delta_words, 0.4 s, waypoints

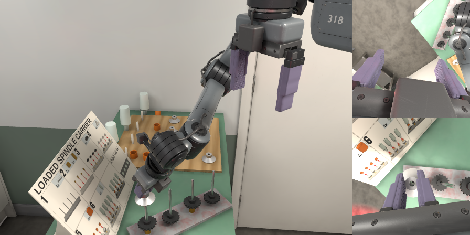R -98 556 617, -36 87 35, 69 0 72, 23. L 138 200 460, 0 100 0, -54 0 84, 94. Base. Camera 738, -1 47 88, 100 1 0

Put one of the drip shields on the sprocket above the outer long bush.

R down 11 away 2 close 11 B500500500
